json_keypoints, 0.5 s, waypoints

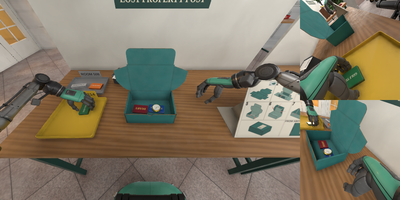R 492 -253 918, -9 24 -97, 82 58 6, 30, tips 15 24 124, 21 69 125, 4 69 125, -13 69 121, -28 72 110. L 520 383 799, 1 -2 -100, -11 99 -2, 67, tips 14 -5 124, 21 -87 126, 4 -88 126, -13 -88 121, -28 -91 109. Base. Head 0 39. Camera 146 -1 1279, 68 0 -73, 0 -100 0
{"right": {"points": [503.8, -282.4, 1033.7, 472.1, -267.7, 916.2, 512.7, -239.0, 919.4], "thumb": [14.8, 24.4, 124.2], "index": [21.4, 69.1, 125.0], "middle": [4.0, 69.2, 124.8], "ring": [-12.6, 69.4, 121.2], "little": [-28.0, 72.1, 109.5]}, "left": {"points": [519.2, 385.6, 918.7, 515.1, 426.0, 797.7, 525.0, 339.4, 799.8], "thumb": [14.2, -5.4, 124.1], "index": [21.2, -87.5, 125.5], "middle": [3.6, -87.5, 125.5], "ring": [-13.0, -88.4, 121.4], "little": [-27.6, -90.7, 108.6]}, "base": [0.0, 0.0, 0.000], "head": [0.002, 0.682]}

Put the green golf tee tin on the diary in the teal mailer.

{"right": {"points": [504.4, -281.8, 1033.5, 472.7, -267.1, 916.0, 513.2, -238.5, 919.2], "thumb": [14.7, 24.5, 124.2], "index": [21.4, 69.0, 125.0], "middle": [4.0, 69.3, 124.8], "ring": [-12.6, 70.2, 121.0], "little": [-28.0, 71.7, 109.5]}, "left": {"points": [519.4, 386.5, 917.0, 516.9, 412.6, 796.3, 523.2, 354.1, 797.9], "thumb": [15.4, -19.7, 125.0], "index": [21.2, -72.5, 125.6], "middle": [3.6, -72.1, 125.6], "ring": [-12.9, -72.6, 121.4], "little": [-27.4, -74.9, 109.6]}, "base": [0.6, 0.2, 0.000]}
